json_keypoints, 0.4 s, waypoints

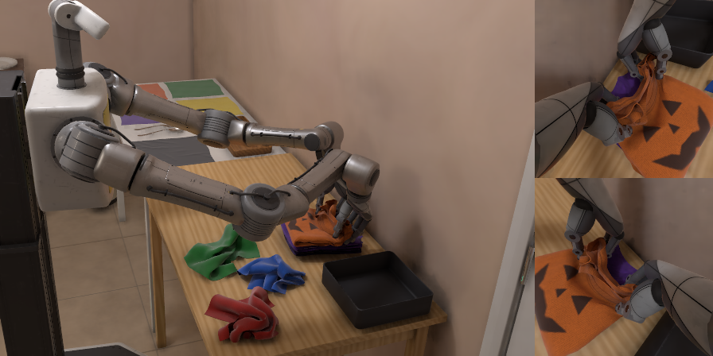R 735 -109 847, -48 0 -88, 78 45 -43, 5, tips 17 41 134, 25 62 135, 7 63 135, -11 59 132. L 727 15 848, -48 1 -88, -78 45 43, 7, tips 17 -40 133, 25 -63 135, 6 -64 135, -12 -61 132. Base. Camera 157 -1492 1747, 23 87 -44, 97 -24 4
{"right": {"points": [792.5, -108.4, 952.6, 724.8, -114.2, 852.9, 744.5, -102.8, 842.0], "thumb": [17.0, 41.1, 133.6], "index": [25.0, 61.7, 135.1], "middle": [6.5, 63.3, 135.4], "ring": [-11.3, 59.4, 131.7]}, "left": {"points": [784.7, 14.2, 953.6, 716.5, 21.0, 854.2, 737.6, 8.9, 842.5], "thumb": [16.9, -40.3, 133.4], "index": [24.6, -63.0, 135.2], "middle": [6.2, -63.8, 135.3], "ring": [-11.5, -60.8, 131.7]}, "base": [0.0, 0.0, 0.000]}

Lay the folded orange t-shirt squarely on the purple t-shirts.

{"right": {"points": [789.0, -104.9, 957.8, 726.4, -114.2, 853.8, 760.8, -96.4, 839.7], "thumb": [15.2, 30.9, 134.8], "index": [24.7, 68.3, 135.6], "middle": [6.6, 68.4, 135.5], "ring": [-11.3, 68.9, 131.3]}, "left": {"points": [781.3, 10.6, 958.5, 717.2, 21.3, 855.1, 754.8, 1.9, 839.6], "thumb": [15.0, -28.8, 134.4], "index": [24.5, -70.8, 135.2], "middle": [6.2, -70.7, 135.4], "ring": [-11.5, -71.0, 131.2]}, "base": [0.5, -0.4, 0.000]}
